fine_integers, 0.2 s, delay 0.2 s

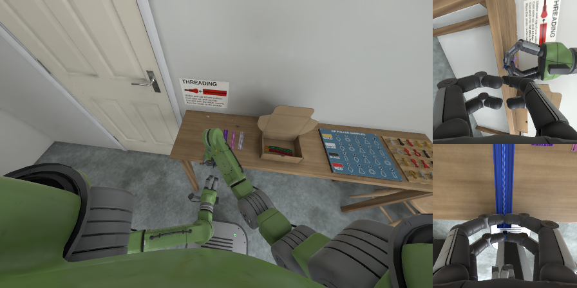R 459 71 5, 3 0 -100, 4 -100 0, 0, tips 18 -8 130, 18 6 129, -18 9 131, -18 -9 131. L 363 69 27, 97 1 -26, 26 -16 95, 0, tips 0 0 146, 18 -11 108, -18 -11 109, -18 12 109. Base. Camera 102 10 749, 54 7 -84, 13 -99 0
45946,7119,529,-31379,-698,-535,0,1842,-767,12959,1842,607,12944,-1842,879,13102,-1842,-883,13102,36316,6927,2673,15296,13146,11817,0,-29,-21,14638,1842,-1097,10819,-1842,-1146,10858,-1842,1151,10870,0,0,0

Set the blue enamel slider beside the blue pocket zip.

45837,7216,-100,-31380,-713,-524,0,1842,-649,12961,1842,507,12893,-1842,478,12899,-1842,-482,12898,36215,6781,2687,15284,13148,11822,0,15,-65,14634,1842,-1088,10807,-1842,-1150,10893,-1842,1150,10887,-9,-8,0
